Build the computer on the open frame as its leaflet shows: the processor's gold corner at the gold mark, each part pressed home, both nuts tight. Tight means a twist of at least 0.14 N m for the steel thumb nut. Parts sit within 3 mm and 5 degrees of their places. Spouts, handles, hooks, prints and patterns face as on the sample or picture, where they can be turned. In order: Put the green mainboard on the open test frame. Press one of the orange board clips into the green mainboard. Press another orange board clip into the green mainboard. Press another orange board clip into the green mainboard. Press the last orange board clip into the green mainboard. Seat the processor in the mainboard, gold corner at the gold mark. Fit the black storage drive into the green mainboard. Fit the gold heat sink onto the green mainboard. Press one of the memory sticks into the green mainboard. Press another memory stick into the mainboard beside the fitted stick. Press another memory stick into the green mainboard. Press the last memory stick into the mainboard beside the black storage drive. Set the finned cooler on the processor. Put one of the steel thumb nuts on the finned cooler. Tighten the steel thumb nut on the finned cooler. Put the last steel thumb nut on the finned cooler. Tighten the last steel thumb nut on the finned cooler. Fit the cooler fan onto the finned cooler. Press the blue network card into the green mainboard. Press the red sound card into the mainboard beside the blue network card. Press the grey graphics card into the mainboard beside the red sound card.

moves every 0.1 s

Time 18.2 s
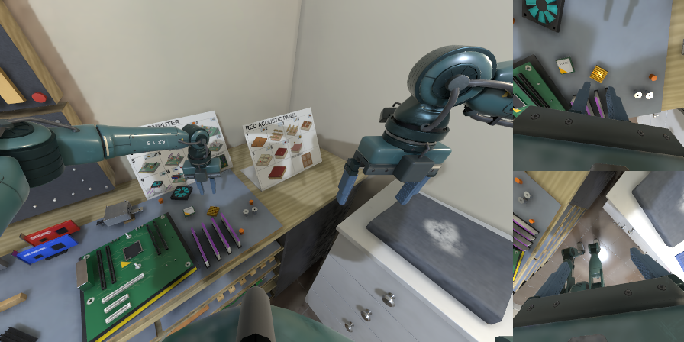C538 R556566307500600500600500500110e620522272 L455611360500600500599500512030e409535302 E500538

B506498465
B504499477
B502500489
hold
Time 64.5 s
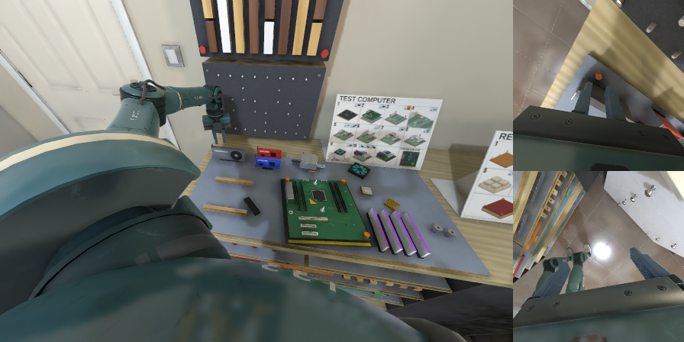C545 R624587217500600500569499428110e604537145 L456619416499600500597501523024e436544347 E546544

L500521500
L501520500
L500520501
L499521500
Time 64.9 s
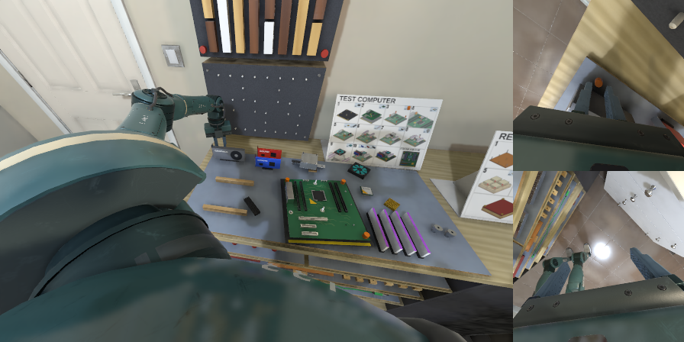C545 R624587217500600500569499428110e604537145 L456627416499600500597501523024e439547347 E546544

L500520500
L500517500
L500513500
L500508500
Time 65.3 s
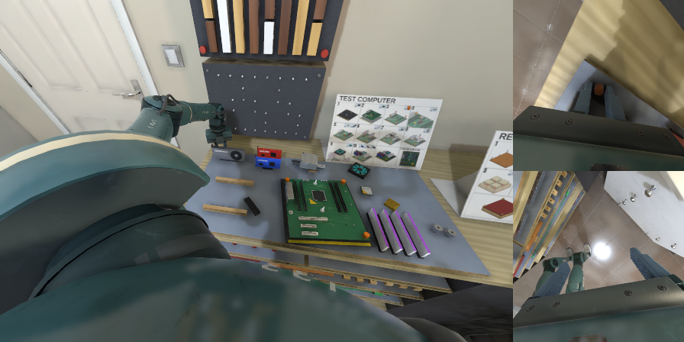C545 R624587217500600500569499428110e604537145 L456634416499600500597501523024e442551348 E546544

hold
hold
L500499500500500500476
hold
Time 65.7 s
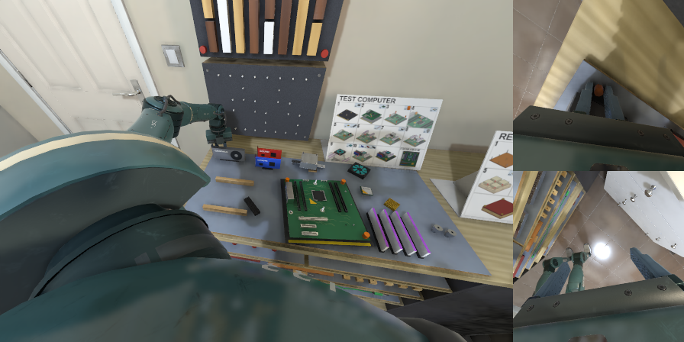C545 R624587217500600500569499428110e604537145 L456634416499600500597501523017e442552348 E546544

hold
hold
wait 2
L500495500
L500487500
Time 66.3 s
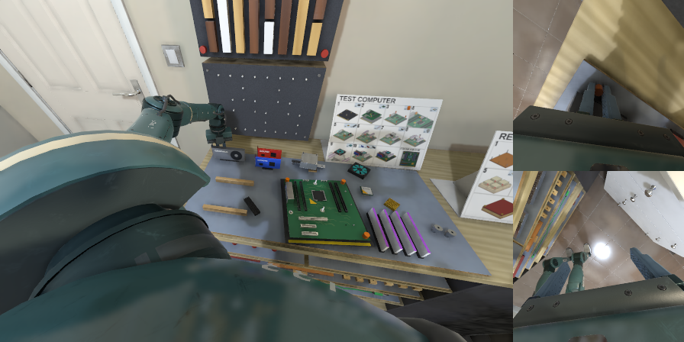C545 R624587217500600500569499428110e604537144 L456634416499600500597501523015e442551348 E546544

L499475500
L499466500
Re499500500 L501461498e486480497
L504462495500501500500
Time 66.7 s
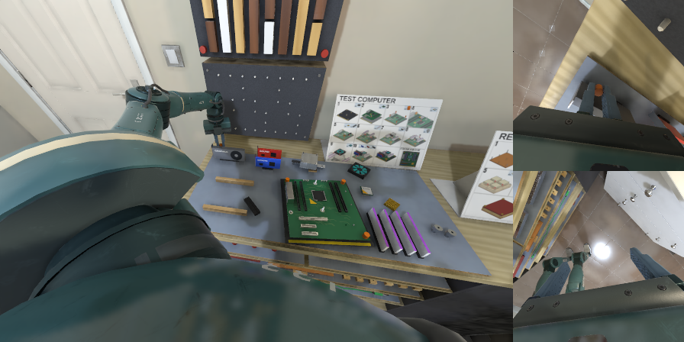C545 R624587217500600500569499428110e604537144 L456620416499600500597500523015e436544347 E546544

L511472487500504501500
L519484478500506501500
L527493468500508500500
L531498462499510500500
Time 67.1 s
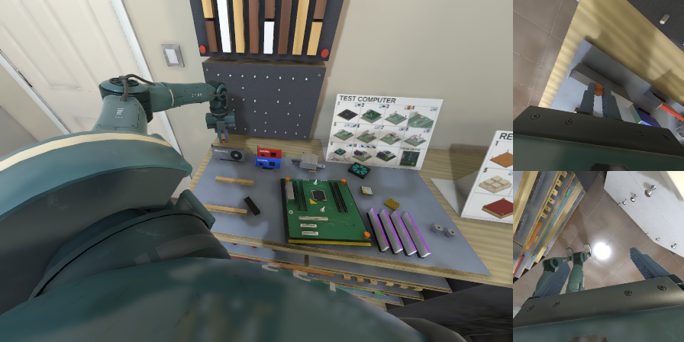C545 R624587217500600500569499428110e604537145 L464612407499600501599501515015e428540343 E546544

L534500459499511500500
L535501458499511500500
L535500458499511499500
L534500458499511499500
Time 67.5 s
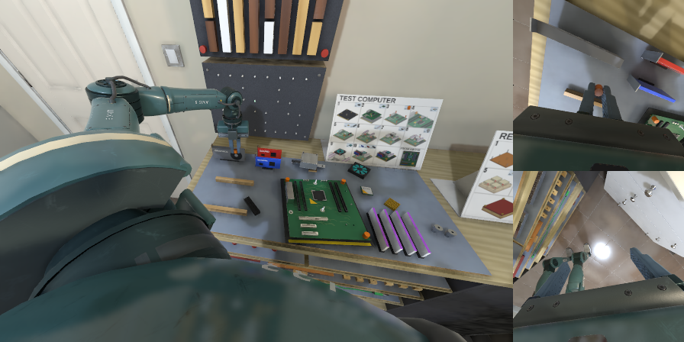C545 R624587217500600500569499428110e604537145 L479612389499600501600501498015e425540341 E546544

L534501458500511500500
L534501459500510500500
Re499500500 L535500459499511500500e513496507
L535500459499511500500e517495508
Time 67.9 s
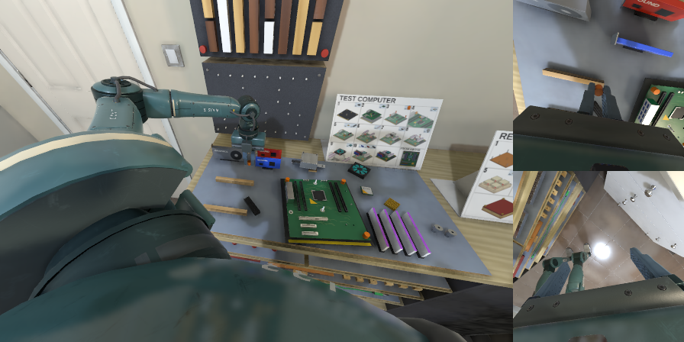C545 R624587217500600500569499428110e604536145 L494612371499600501598501482015e428540343 E546544

L535500459500511500500e521497510
L534501459500511500500e522498510
L535500459499511499500e528498511
L535500459499510499500e532498511
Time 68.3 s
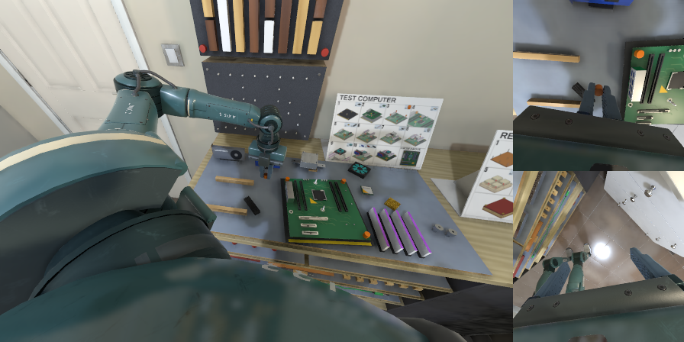C545 R624587217500600500569499428110e604536145 L510612353500600501594501466015e438538347 E546544

Re500503500 L534501460499510500500e535497511
L533501460500511500500
L530503465500510500500
L525508471500508500500
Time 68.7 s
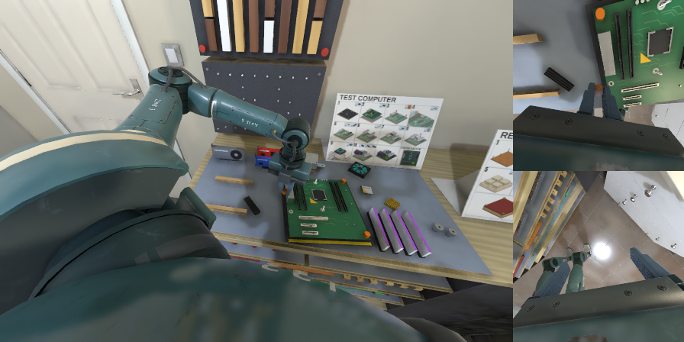C545 R624586217500600500569499428110e604537145 L524612336499600501588501452015e454537351 E546544

L516518480499505499500
L509525490499502499500
L503523496
L501516499
